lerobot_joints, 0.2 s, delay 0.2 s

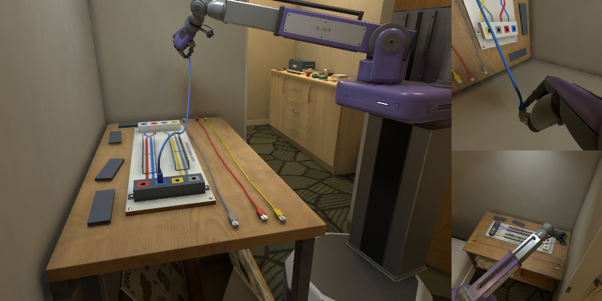R joints 40 101 170 -24 -64 -53, 555 -558 286, -40 -70 -59, 89 -16 -42, 0, tips 15 39 121, 16 62 122, 7 32 71, -8 29 64, -17 31 56. Torso joints 689. Base. Camera 961 746 349, -38 -86 -35, -91 41 0
{"j1.pos": 40.1, "j2.pos": 101.1, "j3.pos": 170.2, "j4.pos": -23.6, "j5.pos": -64.1, "j6.pos": -53.1, "grip.pos": 0, "thumb_x.pos": 15.3, "thumb_y.pos": 39.1, "thumb_z.pos": 121.3, "index_x.pos": 15.7, "index_y.pos": 62.3, "index_z.pos": 122.2, "middle_x.pos": 6.6, "middle_y.pos": 32.4, "middle_z.pos": 71.1, "ring_x.pos": -8.3, "ring_y.pos": 28.6, "ring_z.pos": 64.3, "little_x.pos": -17.2, "little_y.pos": 31.2, "little_z.pos": 56.4, "t1.pos": 689.5, "forward.pos": 0.0, "left.pos": 0.0, "turn_left.pos": 0.0}

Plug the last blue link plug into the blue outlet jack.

{"j1.pos": 40.0, "j2.pos": 101.5, "j3.pos": 175.6, "j4.pos": -23.6, "j5.pos": -65.0, "j6.pos": -53.4, "grip.pos": 0, "thumb_x.pos": 17.2, "thumb_y.pos": 56.2, "thumb_z.pos": 113.7, "index_x.pos": 18.6, "index_y.pos": 42.7, "index_z.pos": 116.3, "middle_x.pos": 6.6, "middle_y.pos": 32.3, "middle_z.pos": 70.8, "ring_x.pos": -8.7, "ring_y.pos": 28.6, "ring_z.pos": 63.0, "little_x.pos": -16.5, "little_y.pos": 31.4, "little_z.pos": 57.0, "t1.pos": 689.5, "forward.pos": -0.2, "left.pos": 0.2, "turn_left.pos": 0.0}
